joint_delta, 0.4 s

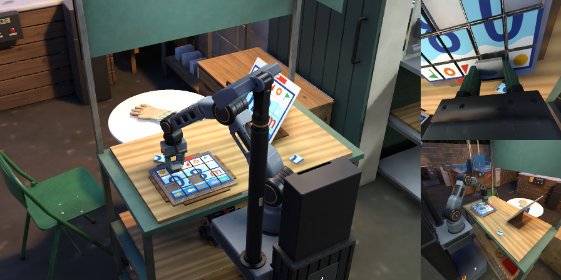R joints -21 35 93 0 52 -157, 521 178 71, -1 -1 -100, 4 100 -1, 45. Torso joints 493. Base. Camera -1122 898 1419, 72 -39 -57, -48 -88 -1

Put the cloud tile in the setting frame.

R495512485502501492491 B500500500
